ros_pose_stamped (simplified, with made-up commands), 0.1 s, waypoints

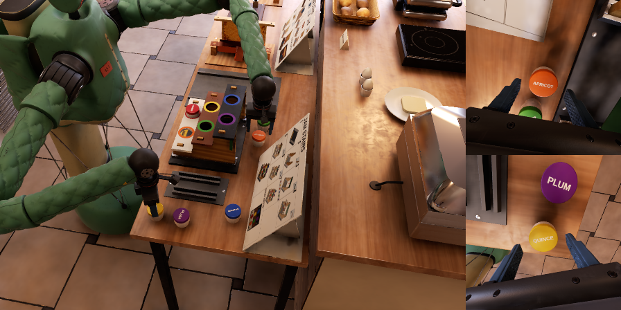R 499 -559 74, 0 0 -100, 38 -92 0, 75. L 801 -147 74, 0 0 -100, -100 0 0, 75. Base. Camera 863 -1237 1150, -10 65 -75, 98 17 2
right_pose: {position: {x: 0.4990, y: -0.5590, z: 0.0737}, orientation: {x: 0.981, y: 0.195, z: 0.002, w: 0.001}}
right_gripper: {position: 0.0748}
left_pose: {position: {x: 0.8013, y: -0.1471, z: 0.0743}, orientation: {x: -0.708, y: 0.706, z: 0.000, w: 0.002}}
left_gripper: {position: 0.0752}
base: {forward: 0.0000, left: 0.0000, turn_left: 0.000}

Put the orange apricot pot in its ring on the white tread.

right_pose: {position: {x: 0.4990, y: -0.5591, z: 0.0737}, orientation: {x: 0.981, y: 0.195, z: -0.002, w: 0.000}}
left_pose: {position: {x: 0.8009, y: -0.1466, z: 0.0672}, orientation: {x: -0.709, y: 0.706, z: -0.002, w: 0.000}}
base: {forward: -0.0001, left: 0.0005, turn_left: 0.000}
